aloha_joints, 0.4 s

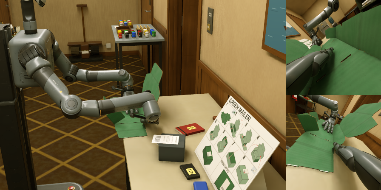R joints 31 36 -14 69 80 -83 -63, 590 -267 802, -12 10 -99, 30 95 6, 27, tips 58 103 74, 33 141 99, 6 153 102, -22 144 97. L joints 20 24 -22 86 76 -74 -69, 530 84 765, 2 -24 -97, -2 97 -25, 29, tips 58 -103 74, 33 -143 96, 6 -154 100, -22 -145 97. Torso joints 663. Base. Camera 375 -1782 1605, 12 93 -36, 99 -14 -2
[0.348, 0.418, -0.379, 1.507, 1.330, -1.285, -1.210, 0.30, 0.058, -0.103, 0.074, 0.033, -0.143, 0.096, 0.006, -0.154, 0.100, -0.022, -0.145, 0.097, 0.538, 0.627, -0.251, 1.202, 1.401, -1.451, -1.103, 0.29, 0.058, 0.103, 0.074, 0.033, 0.141, 0.099, 0.006, 0.153, 0.102, -0.022, 0.144, 0.097, 0.663, 0.000, 0.000, 0.000]

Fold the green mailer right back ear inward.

[0.357, 0.421, -0.404, 1.498, 1.292, -1.287, -1.186, 0.14, 0.058, -0.103, 0.074, 0.032, -0.140, 0.100, 0.006, -0.135, 0.117, -0.022, -0.144, 0.097, 0.329, 0.670, -0.279, 1.662, 1.291, -1.449, -0.824, 0.29, 0.059, 0.103, 0.074, 0.033, 0.143, 0.095, 0.006, 0.153, 0.101, -0.022, 0.145, 0.097, 0.663, 0.000, 0.000, 0.000]
